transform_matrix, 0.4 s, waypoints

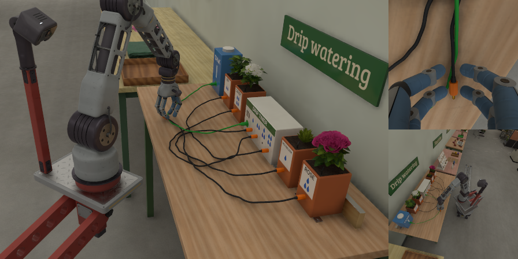R 762 8 36, -2 -3 -100, -94 35 0, 20, tips 18 -18 146, 18 17 146, -18 18 146, -18 -17 146. Base. Camera -491 -859 777, 76 45 -47, 52 -85 4
matrix: -0.351 -0.936 -0.015 0.762 -0.936 0.352 -0.028 0.008 0.031 0.005 -0.999 0.036; gripper: 0.020; thumb: 0.018 -0.018 0.146; index: 0.018 0.017 0.146; middle: -0.018 0.018 0.146; ring: -0.018 -0.017 0.146
base: 0.000 0.000 0.000

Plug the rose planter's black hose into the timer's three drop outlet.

matrix: -0.360 -0.933 -0.015 0.761 -0.933 0.360 -0.028 0.009 0.031 0.004 -1.000 0.018; gripper: 0.024; thumb: 0.018 -0.020 0.146; index: 0.018 0.020 0.147; middle: -0.018 0.019 0.146; ring: -0.018 -0.020 0.147
